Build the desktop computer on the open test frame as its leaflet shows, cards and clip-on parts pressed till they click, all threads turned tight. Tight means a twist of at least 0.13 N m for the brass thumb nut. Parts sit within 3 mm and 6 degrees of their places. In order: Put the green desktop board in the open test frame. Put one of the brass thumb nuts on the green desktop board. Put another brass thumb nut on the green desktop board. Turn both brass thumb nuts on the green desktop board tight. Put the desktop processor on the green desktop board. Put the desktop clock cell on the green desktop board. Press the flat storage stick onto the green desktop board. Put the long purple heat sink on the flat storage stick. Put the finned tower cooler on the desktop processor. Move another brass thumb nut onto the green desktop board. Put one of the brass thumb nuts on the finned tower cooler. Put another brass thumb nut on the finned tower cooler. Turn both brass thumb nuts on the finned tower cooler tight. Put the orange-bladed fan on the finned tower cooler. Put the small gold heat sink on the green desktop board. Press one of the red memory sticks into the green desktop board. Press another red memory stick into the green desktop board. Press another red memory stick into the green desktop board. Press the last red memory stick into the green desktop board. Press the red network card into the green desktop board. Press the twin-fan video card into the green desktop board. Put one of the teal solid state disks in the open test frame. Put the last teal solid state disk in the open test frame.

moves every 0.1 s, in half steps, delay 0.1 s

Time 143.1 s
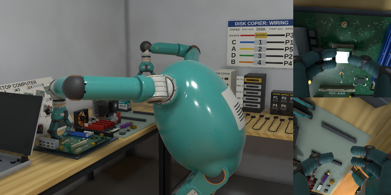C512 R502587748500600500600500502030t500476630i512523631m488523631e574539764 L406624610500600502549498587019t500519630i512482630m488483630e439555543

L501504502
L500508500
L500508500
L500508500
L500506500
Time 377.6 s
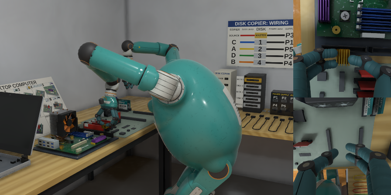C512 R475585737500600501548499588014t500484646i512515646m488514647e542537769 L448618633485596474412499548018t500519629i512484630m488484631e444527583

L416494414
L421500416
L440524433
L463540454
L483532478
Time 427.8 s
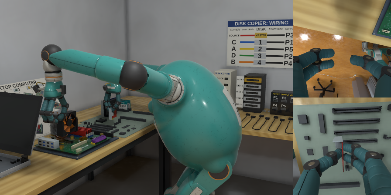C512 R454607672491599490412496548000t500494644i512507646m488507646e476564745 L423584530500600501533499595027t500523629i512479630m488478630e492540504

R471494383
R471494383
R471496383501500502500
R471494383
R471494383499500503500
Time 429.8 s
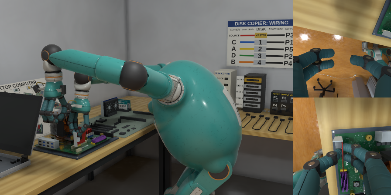C512 R431608578488599492413493549000t500494644i512507646m488507646e469557650 L423584531500600501533499595027t500523629i512479630m488478630e492540504

R495502498499494498500
R495502498499494498500
R497504499
R499506498
R500510500
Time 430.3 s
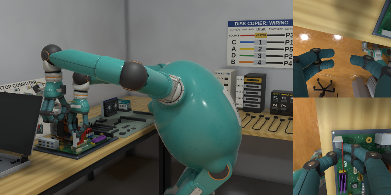C512 R430609578489599491412494547000t500494644i512507646m488507646e470557649 L423584530500600501533499595027t500523629i512479630m488478630e492540504

R500510500
R498508501
R500508500
R500508500
R500506500
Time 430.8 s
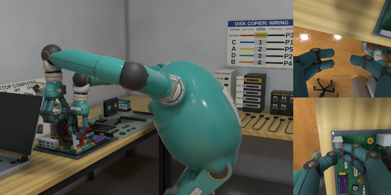C512 R430611577489599491412494547000t500494644i512507646m488507646e470559649 L423584530500600501533499595027t500523629i512479630m488478630e492540504

R500500500
hold
hold
hold
hold
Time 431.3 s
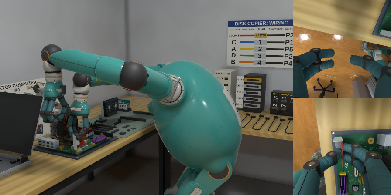C512 R430611577489599491412494547000t500494644i512507646m488507646e470559649 L423584530500600501533499595027t500523629i512479630m488478630e492540504

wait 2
R498504501
R498508501
R500512500
R500512500
R498512501
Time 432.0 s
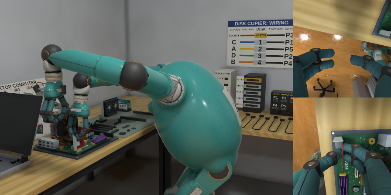C512 R430613577489599491412494547000t500494644i512507646m488506646e470559649 L424584530500600501533499595027t500523629i512479630m488478630e492540504

R498516501
hold
R497500499
R497500499
R497502499
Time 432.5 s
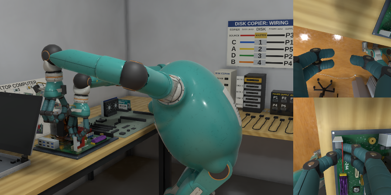C512 R430613578489599491412494547000t500494644i512507645m488506646e470560649 L423584530500600501533499595027t500523629i512479630m488478630e492540504

hold
hold
hold
R500500500
hold
hold
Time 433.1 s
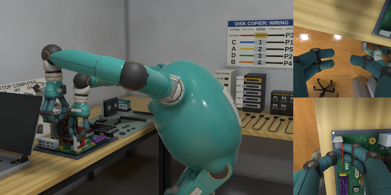C512 R430613578489599491412494547000t500494644i512507646m488506646e470560650 L423584530500600501533499595027t500523629i512479630m488478630e492540504

hold
Ri500485493m500484493
Rt500510495i500493497m500492497
R497500499t500499500i500500501m500500499
Rt500498500i500501500m500501500
Rt500498500i500503500m500503500
Rt500497500i500504500m500504500
Rt500491500i500509500m500509500
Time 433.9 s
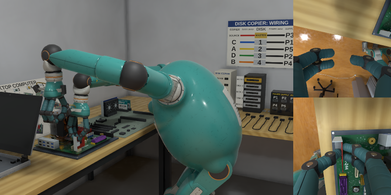C512 R430613578489599491412494547001t500491645i512509646m488509646e470559649 L423584530500600501533499595027t500523629i512479630m488478630e492540504

Rt500482500i500514500m500514500
Rt500480500m500512500
Rt500488501m500508501
Rt500498501
Rt500503501
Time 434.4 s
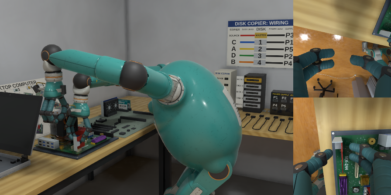C512 R430613577489599491412494547035t500471645i512523646m488523646e470559649 L423584530500600501533499595027t500523629i512479630m488478630e492540504

Rm500501500
R500488500
R501470502
R510458522
R523456551
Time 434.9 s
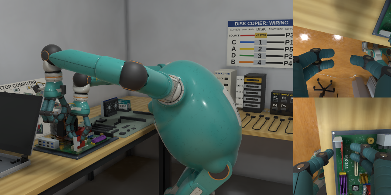C512 R430610577489599491412494547033t500474646i512524646m488524647e470558649 L423584530500600501533499595027t500523629i512479630m488478630e492540504

R533460582501500497500
R542466600
R544470612503500497500
R539476616
R528482620502500495500
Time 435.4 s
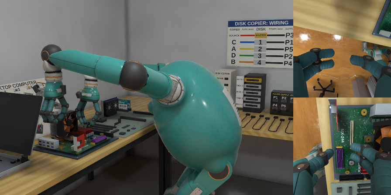C512 R440599602489599492412494547033t500475646i512524646m488524647e458554682 L423584530500600501533499595027t500523629i512479630m488478630e492540504

R519490623504502494500
R509496625
R504498625503500497500e515490614
R500500626502500495500e525488619
R498502625504500494500e533494609
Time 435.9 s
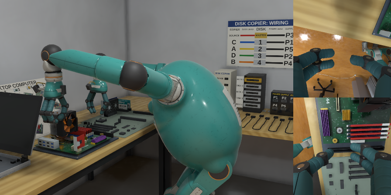C512 R444597632491599494412495547033t500475646i512524646m488524647e459554707 L423584530500600501533499595027t500523629i512479630m488478630e492540504

R498502625e539504603
R499500622503500497500
R500504624503500497500
R499498622503500497500
R500500624
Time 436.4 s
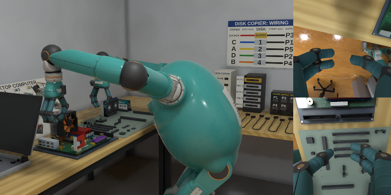C512 R444597665494600496412497547033t500475646i512524646m488524647e471555736 L423584530500600501533499595027t500523629i512479630m488478630e492540504

R497500623503500497500
R499502622
R499502622504502499500e577490563
R499502622504502499500e575488553
R499500622503500497500e575488546
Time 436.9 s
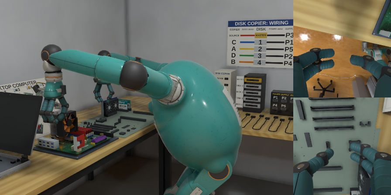C512 R444598702497600498412498548033t500475646i512524646m488524647e495554760 L423584530500600501533499595027t500523629i512479630m488478630e492540504

R497500623503500497500
R499504622
R500514607504500499500
R499526584
R498524552502500499500
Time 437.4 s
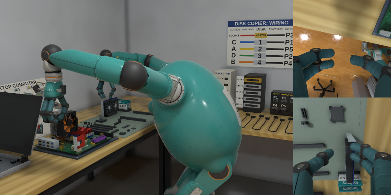C512 R444599731499600499412499548033t500475646i512524646m488524647e508553767 L423584530500600501533499595027t500523629i512479630m488478630e492540504

R500512522
hold
R499500498
hold
R504502509
